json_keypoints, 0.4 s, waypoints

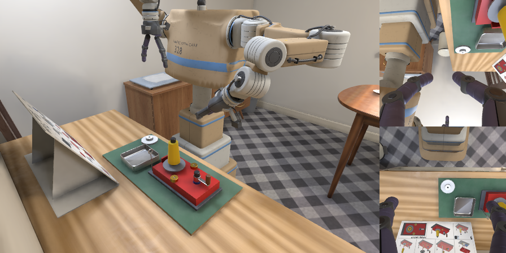R 284 3 338, 0 0 -100, 0 100 0, 126, tips 0 -74 146, 0 74 147. L 303 304 212, -13 -75 -65, 99 -10 -8, 28, tips 0 22 146, 0 -22 147. Base. Camera 802 765 522, -60 -65 -47, -73 68 0
{"right": {"points": [285.0, 3.5, 457.6, 284.4, -69.7, 337.7, 284.5, 76.4, 337.5], "thumb": [0.0, -74.4, 146.1], "index": [0.0, 73.6, 146.7]}, "left": {"points": [319.0, 394.4, 289.3, 327.1, 301.7, 209.8, 279.8, 306.5, 213.8], "thumb": [0.0, 22.4, 146.1], "index": [0.0, -22.0, 146.7]}, "base": [0.0, 0.0, 0.000]}

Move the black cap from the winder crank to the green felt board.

{"right": {"points": [284.9, 3.5, 457.4, 284.4, -69.6, 337.4, 284.5, 76.5, 337.3]}, "left": {"points": [352.9, 375.6, 302.4, 357.9, 314.9, 196.3, 310.7, 319.6, 202.1], "thumb": [0.0, 22.1, 146.0], "index": [0.0, -21.6, 146.8]}, "base": [-0.1, 0.0, 0.000]}
